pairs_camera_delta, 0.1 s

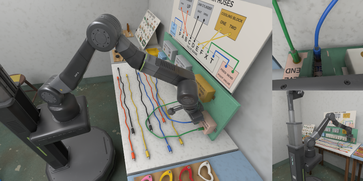R 289 146 680, 42 61 67, -20 -66 72, 12. Base. Camera 1439, 0 -74 -68

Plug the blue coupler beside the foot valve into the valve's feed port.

position x=+8 y=-2 z=+0 rotation rx=+0.1 ry=+0.3 rz=-0.4 grip=-12 | base forward=+0 left=+0 turn_left=+0.0
